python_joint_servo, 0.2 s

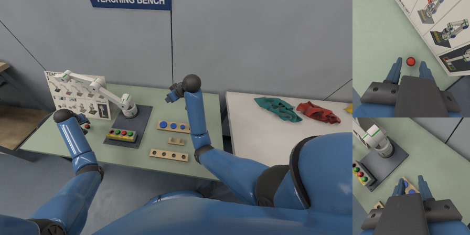R joints -9 28 117 15 -109 -16, 607 -77 1018, 52 33 -78, 56 -83 2, 36. L joints 25 31 80 0 -81 0, 657 489 845, 45 21 -87, 43 -90 0, 47. Torso joints 589. Base. Camera 103 -14 1507, 59 -11 -80, -19 -98 0
right.servo_j([-0.158, 0.496, 2.046, 0.261, -1.903, -0.278])
right.gripper.move(0.036)
left.servo_j([0.443, 0.538, 1.394, 0.001, -1.411, 0.003])
left.gripper.move(0.047)
torso.move(0.589)
base.move(0.000, 0.000, 0.000)

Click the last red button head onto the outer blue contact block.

right.servo_j([-0.158, 0.496, 2.045, 0.261, -1.903, -0.278])
left.servo_j([0.440, 0.538, 1.372, -0.001, -1.389, 0.005])
